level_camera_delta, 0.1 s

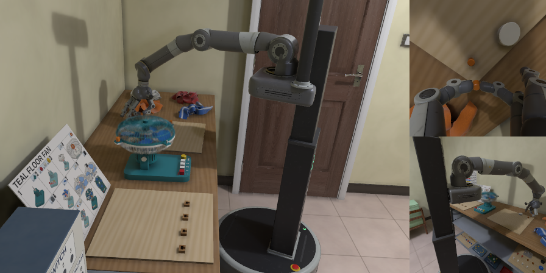R -324 760 1893, -9 100 -1, -81 -8 -58, 11, tips 0 -21 158, 30 98 175, 0 14 160, -30 100 174. Base. Camera 805, 2 42 91, 100 -6 0

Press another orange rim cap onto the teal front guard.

R508462476500499499489t500504498i500499500m500493497r500496501 B500500500
